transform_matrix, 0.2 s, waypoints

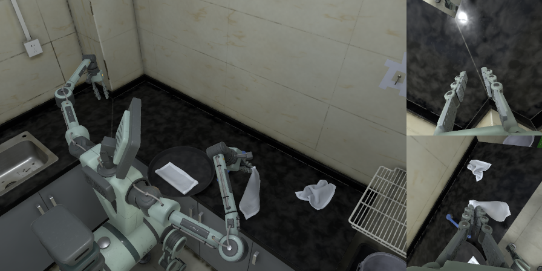R 473 -385 1009, 61 -23 -76, -78 -35 -52, 3. L 489 690 886, 0 -14 -99, -64 76 -11, 37. Camera -326 -827 2027, 56 48 -68, 65 -76 -1
right matrix: 0.148 -0.781 0.607 0.473 -0.907 -0.352 -0.232 -0.385 0.395 -0.516 -0.760 1.009; gripper: 0.003
left matrix: -0.768 -0.641 0.003 0.489 -0.635 0.760 -0.142 0.690 0.089 -0.111 -0.990 0.886; gripper: 0.037

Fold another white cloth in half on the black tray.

right matrix: 0.066 -0.757 0.650 0.468 -0.971 -0.198 -0.132 -0.323 0.229 -0.623 -0.748 1.030; gripper: 0.005
